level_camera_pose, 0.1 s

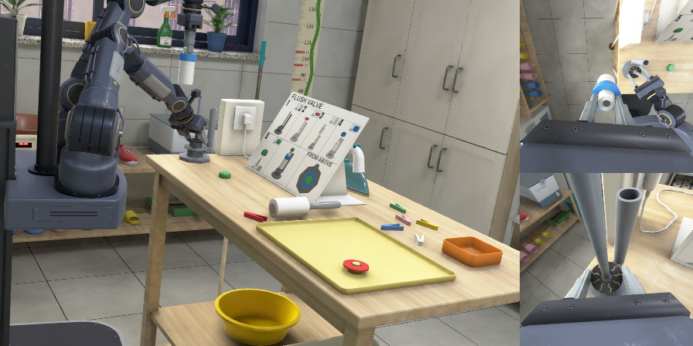R -155 494 2217, 31 69 66, 90 0 -43, 57. L -222 209 2342, 0 100 0, 39 0 -92, 31. Base. Camera 566, 3 26 97, 99 -12 0
R461623804531569566590500457057 L445552835500600500539500408031 B500500500

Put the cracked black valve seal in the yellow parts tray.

R461616804532568566590500457045 L444552835500600500539500408020
